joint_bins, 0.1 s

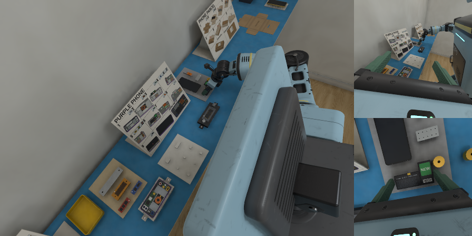R joints 94 84 -92 95 -102 51 22, 481 -559 870, 37 -4 -93, -11 -99 0, 103. L joints 27 48 40 123 -50 86 -42, 341 329 1188, 29 -94 -16, -95 -26 -16, 110. Torso joints 449. Base. Camera 254 128 1760, 30 -40 -87, -89 -45 -10

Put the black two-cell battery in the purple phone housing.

128 128 128 128 128 128 128 228 128 128 128 128 128 128 128 255 128 128 128 128
